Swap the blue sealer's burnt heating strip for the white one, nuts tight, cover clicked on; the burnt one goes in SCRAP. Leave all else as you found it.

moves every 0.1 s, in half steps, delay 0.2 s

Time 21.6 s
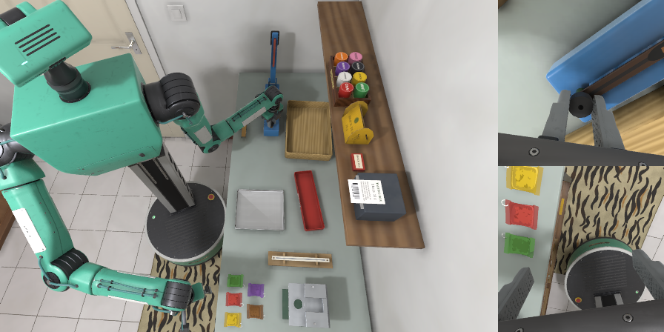C562 R440763254499600500406499465110e348714270 L520788465499600500560501580024e447749407

hold
L498500499500496500500
L498500499500506500500
L498500499500544500500
L498500496501584498500
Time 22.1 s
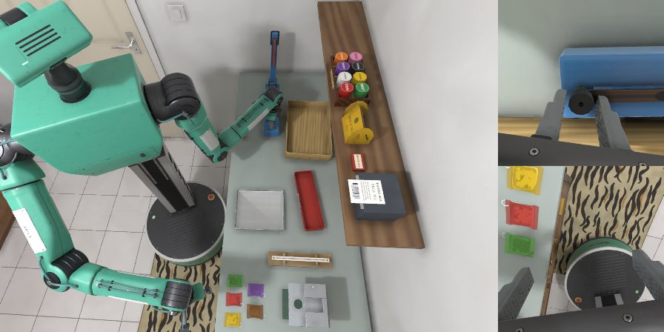C562 R440763254499600500406499465110e348714270 L520788465500600500525500597033e451750401

L497500498501602498500e455486579
L497500498500606500500
L498500499500608500500
L500502497498608499500
L498502496498606499500
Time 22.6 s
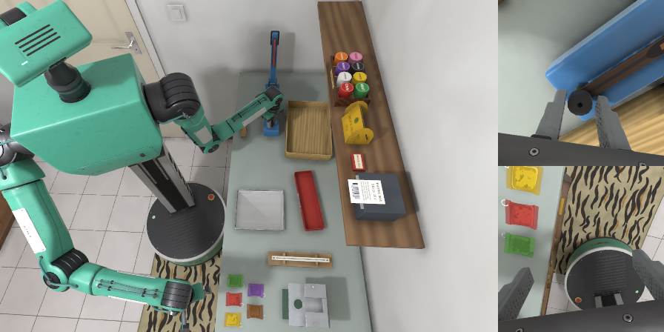C562 R440763254499600500406499465110e348714270 L520787465499600500587500550033e439746418

L498500496500606497500
L497498498501606498500
L497500498500606500500
L500500497500608500500
L500500497498606499500
